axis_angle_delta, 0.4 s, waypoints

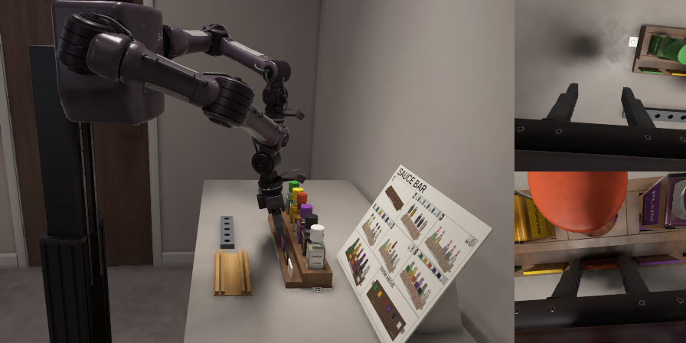R 459 94 914, 21 3 -98, 17 -98 0, 49. L 419 359 1057, 0 0 -100, 17 -99 0, 58. Base. Camera 502 -1122 1432, -9 96 -27, 99 10 3

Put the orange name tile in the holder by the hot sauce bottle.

right position: 0.0 -0.1 -0.1; gripper: 6.4
left position: 0.0 0.0 0.0
base: 0.0 0.0 0.0
